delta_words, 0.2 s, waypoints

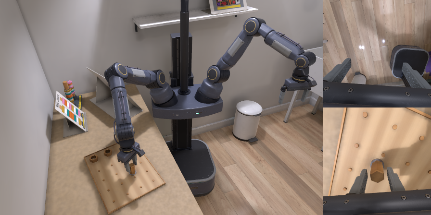R -193 873 759, 0 100 0, -56 0 -83, 41. L 645 685 1000, 0 100 0, -100 0 -8, 110. Base. Camera 1730, -3 57 82, 100 5 0

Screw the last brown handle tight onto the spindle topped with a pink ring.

R down 20 tipaway 0 close 40 L right 0 tipaway 0 B500500500
